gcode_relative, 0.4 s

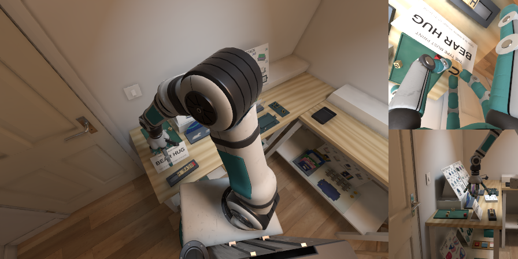R 389 303 998, 1 1 -100, -12 99 1, 21, tips 0 -19 147, 100 -33 139, 11 16 147, -10 13 146, -106 -35 135. Base. Camera 12 179 1703, 56 -8 -82, -13 -99 0

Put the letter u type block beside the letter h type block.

G91 G1 X-77.0 Y-35.4 Z-25.0 A-0.3 B0.1 C43.2 S5.9
M100 (middle) -0.1 -1.1 -1.6
M100 (ring) 1.0 -0.3 -0.5
